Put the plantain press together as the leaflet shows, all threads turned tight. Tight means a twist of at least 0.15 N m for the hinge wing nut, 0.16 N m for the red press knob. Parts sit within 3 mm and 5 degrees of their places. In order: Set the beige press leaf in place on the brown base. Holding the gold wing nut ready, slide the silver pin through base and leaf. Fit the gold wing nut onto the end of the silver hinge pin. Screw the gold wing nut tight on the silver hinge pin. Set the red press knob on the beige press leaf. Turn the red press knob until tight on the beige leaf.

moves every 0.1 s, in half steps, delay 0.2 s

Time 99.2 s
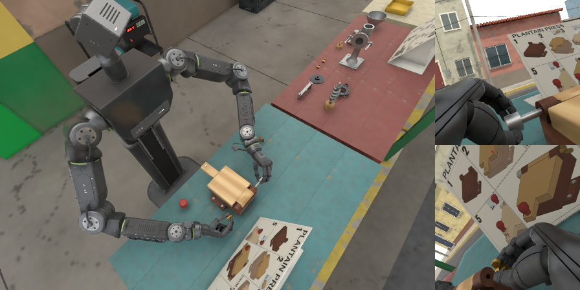C557 R490717305572502569567526430008t513528605i520547606m506549605r491536547l482535542e371694304 L524717343498571430438554557018t513477604i520446605m506446605r491466554l482467548e504677458

L490498493r500500498l501500498
L486498489r500500498l500500498
L482498482
L479498479r500500498l500500498
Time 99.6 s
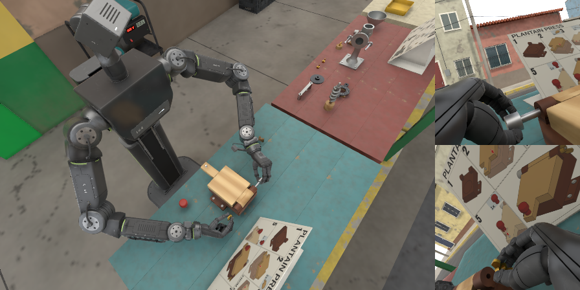C557 R490717305572502569567526430008t513528605i520547606m506549605r491536547l482535542e371694304 L523717343498571430438554557018t513477604i520446605m505446605r492467551l483467546e504677458

L479498479
L480500481
L483500485
L485500486r500499499l500499499
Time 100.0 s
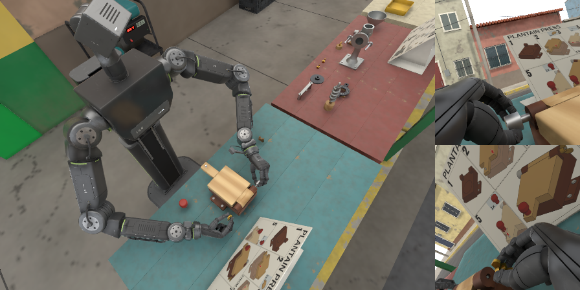C557 R490717305572502569567526430008t513528605i520547606m506549605r491536547l482535542e371694304 L520717339498571430438554557018t513477604i520446605m505446605r492467549l482467544e504678455

L488500488
hold
hold
Lr500499499l500499500
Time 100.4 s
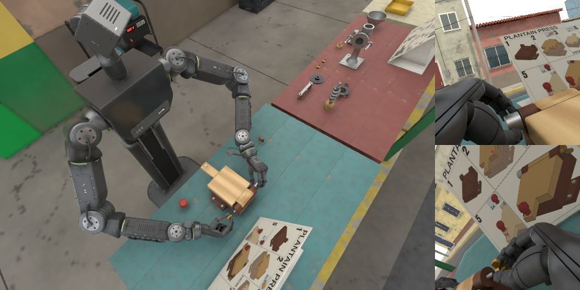C557 R490717305572502569567526430008t513528605i520547606m506549605r491536547l482535542e371694304 L519717337498571430438555557018t513477604i520446605m505446605r492466548l482466543e504678454

Rt503511496
hold
R501500503500498496500
R507500508497492488500
R513502515496488480500 Lr499499499
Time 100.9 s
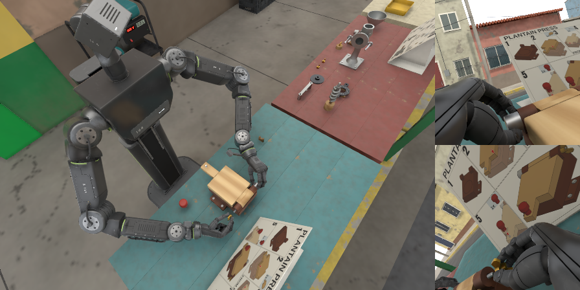C557 R490717305572502569567526430007t513528605i520547606m506549605r491536547l482535542e371694304 L519717337498571430438555557018t513477604i520446605m505446605r492465547l482465543e505678453

R513502515493488477500
R509502513492492480500
R506500510491496482500
R506500510491500487500
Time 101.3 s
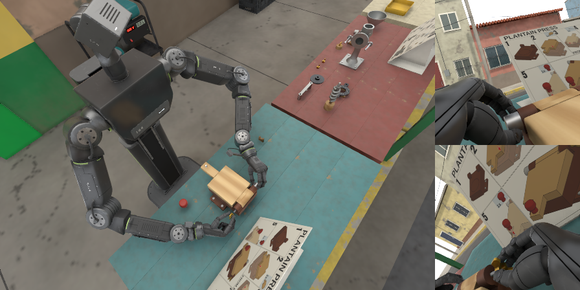C557 R492717307568497573573518434007t513528605i520547606m506549605r491536547l482535542e375700311 L519717337498571430438555557018t513477604i520446605m505446605r491464547l482465543e505678453

R506500510
R506498510
R506498510499500497500
R505498507502500501500
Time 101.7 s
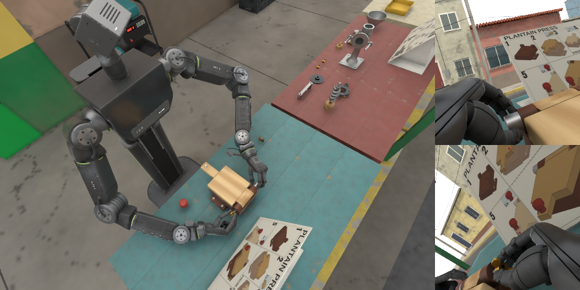C557 R493718309567495574574510434007t513528605i520547606m506549605r491536547l482535542e377703315 L519717337498571430438555557018t513477604i520446605m505446605r491464547l482465543e505678453

R502500505507500508500
R501498503519500520500t501510497
R500496504535498539500
R502496505553498557500
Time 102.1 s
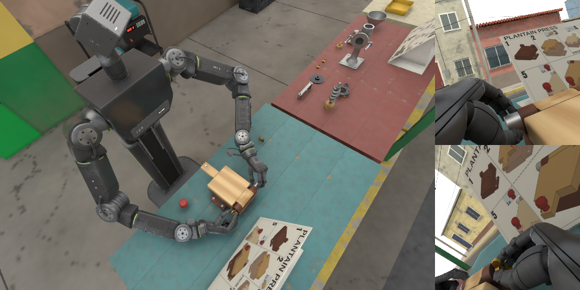C557 R494718309567495574574511433007t513528605i520547606m506548605r491536547l482535542e378703315 L519717337498571430438555557018t513477604i520446605m505446605r491464547l482465543e505678453

R500496504565498572500
R496500503572500581500
R496500500574500587500 L496498500500500500500
R495500497574502587500t505511497i499496498m499496499
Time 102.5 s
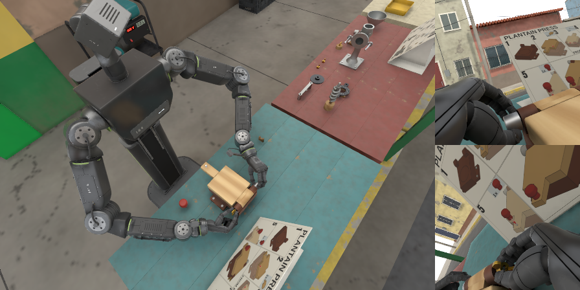C557 R494717310567494574568543441007t511528605i520546605m506549605r491536547l482535542e377691301 L519717337499571430438555557018t512477604i520446605m505447605r491464547l482465543e505678453

R495500497572500586500e570382456 L496500500
R495498496566500579500e561424480
R496496498555500566500
R498496499540500550500e539476501
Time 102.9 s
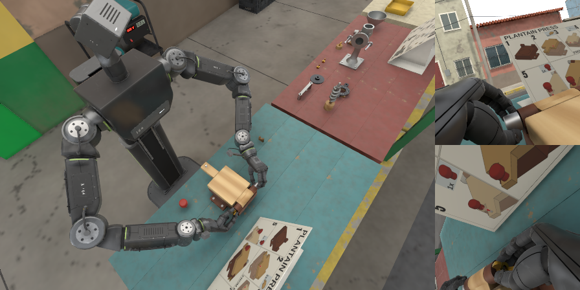C557 R494717310570495571534590473007t512528605i520547605m505549605r491536547l482535542e388664285 L519717337499571430438554557018t512477604i520446605m505446605r491464547l482465543e505678453

R498496499523500531500t503510497m500494498
R498498499
Rt503508498m500495498
Rt503507498i499496498l500500501
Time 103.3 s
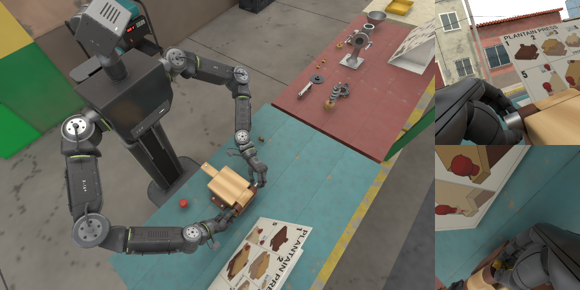C557 R494717310571498570509599493007t513529605i520547605m505549605r491536547l482535542e392661285 L519717337499571430438554557018t513477604i520446605m505447605r491464547l482465543e505678453

Rr500500501
Rt503506499i499496499m500496499 Lt503478493i499511497
Rt501503500i500498500m500499500 Lt504472488i498515495m499513494
R497498501t499500500i500500501m500501500r500500499l500500499 Lt504471488m499514494
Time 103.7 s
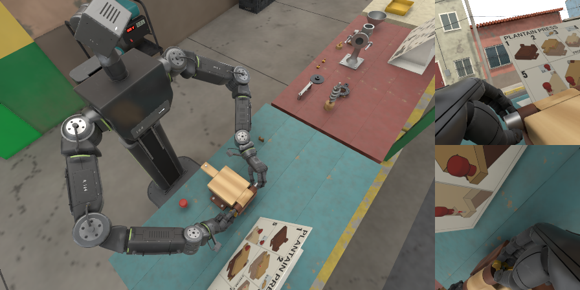C557 R494717310571499571507600494008t513528605i520547605m505549605r491536548l481535543e393661285 L519717337499571430438554557018t513477604i520446605m505447605r491464547l482465543e504678453

Rt500499500i500501500 L496498498t504470487i498516494m500515493
Rt500498499i500502499m500502499 Li498517494
Rt501498500i500502499m500502500
Rt500495500i500505500m500505500
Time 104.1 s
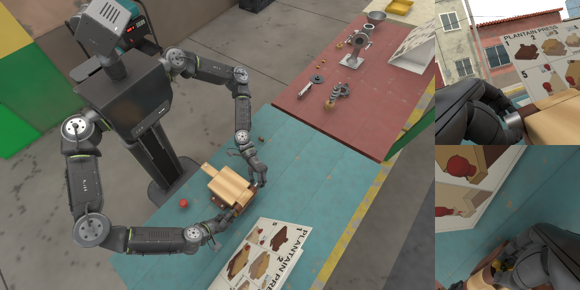C557 R494717310571499571507600494011t512527605i520549606m505551605r491536547l481535542e393661285 L519717337499571430438554557017t513477604i521446605m506447605r491464547l482465543e504678453

Rt500497500i499506500m500505500r500498502l501499503
Rr500498505
Rm500501500r500499504l501498505
Ri500501500m500499500l500499503
